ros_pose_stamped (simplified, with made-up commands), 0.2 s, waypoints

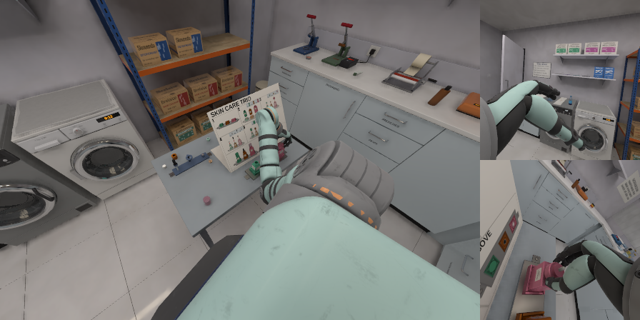R 254 -598 94, 0 0 -100, -65 -76 0, 25, tips 14 20 104, 21 58 105, 5 58 105. L 286 452 470, 65 -61 -46, -76 -51 -40, 81, tips 13 10 103, 18 -89 104, 3 -89 105. Base. Head -49 51. Camera 46 -58 655, 41 -47 -78, -75 -66 1
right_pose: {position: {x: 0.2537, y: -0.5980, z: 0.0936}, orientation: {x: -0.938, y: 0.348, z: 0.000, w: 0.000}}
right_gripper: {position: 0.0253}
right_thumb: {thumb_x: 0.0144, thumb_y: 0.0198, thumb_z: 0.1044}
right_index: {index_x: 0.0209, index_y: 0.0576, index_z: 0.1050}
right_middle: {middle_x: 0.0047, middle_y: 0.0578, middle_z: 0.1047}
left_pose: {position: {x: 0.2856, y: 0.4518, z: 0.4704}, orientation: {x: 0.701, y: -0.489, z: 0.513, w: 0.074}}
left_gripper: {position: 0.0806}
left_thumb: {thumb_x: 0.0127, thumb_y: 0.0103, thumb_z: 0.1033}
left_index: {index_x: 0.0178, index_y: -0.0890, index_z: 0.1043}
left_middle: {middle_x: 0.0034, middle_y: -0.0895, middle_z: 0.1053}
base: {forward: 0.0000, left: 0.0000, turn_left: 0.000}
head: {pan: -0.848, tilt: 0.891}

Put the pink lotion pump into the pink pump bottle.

right_pose: {position: {x: 0.2523, y: -0.5965, z: 0.0936}, orientation: {x: -0.939, y: 0.345, z: 0.002, w: 0.000}}
right_gripper: {position: 0.0123}
right_thumb: {thumb_x: 0.0144, thumb_y: 0.0187, thumb_z: 0.1044}
right_index: {index_x: 0.0209, index_y: 0.0586, index_z: 0.1050}
right_middle: {middle_x: 0.0048, middle_y: 0.0589, middle_z: 0.1047}
left_pose: {position: {x: 0.2849, y: 0.4527, z: 0.4703}, orientation: {x: 0.701, y: -0.490, z: 0.513, w: 0.072}}
base: {forward: -0.0001, left: 0.0009, turn_left: 0.001}
head: {pan: -0.847, tilt: 0.891}
